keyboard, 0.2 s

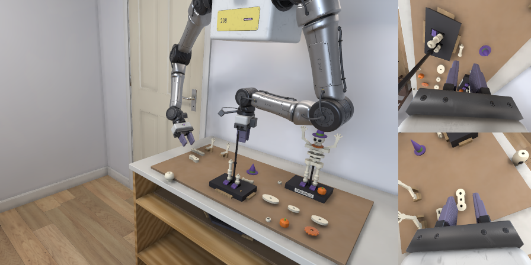R -31 465 1236, 45 62 -65, -82 -1 -57, 34. L 201 361 1038, 0 100 0, 50 0 87, 25. Base. Camera 1366, 2 32 95, 100 -5 0

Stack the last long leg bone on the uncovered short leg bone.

B -7 29 -1.4
